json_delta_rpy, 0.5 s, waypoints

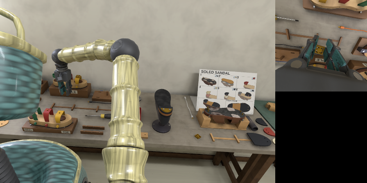R 822 136 154, 1 0 -100, 22 98 1, 27. Base. Camera -153 -215 787, 84 -9 -53, -6 -100 7

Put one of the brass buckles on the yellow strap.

{"arm": {"position": {"x": -129.9, "y": -1.1, "z": -9.7}, "rotation": {"roll": -0.3, "pitch": 0.5, "yaw": 6.6}, "grip": 0.00}, "base": {"forward": -0.1, "left": 0.0, "turn_left": 0.0}}
